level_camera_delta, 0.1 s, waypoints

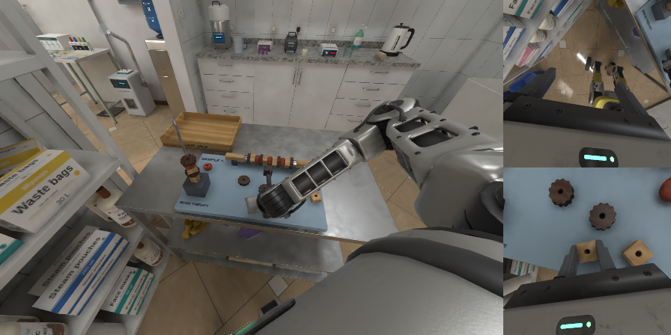R 28 499 310, -13 85 51, 97 -1 26, 33. L -358 124 33, 0 100 0, 90 0 44, 110. Head -26 47. Camera 545, 0 73 69, 100 0 0

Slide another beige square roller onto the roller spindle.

R493468501500499501489 L500500500500499500500
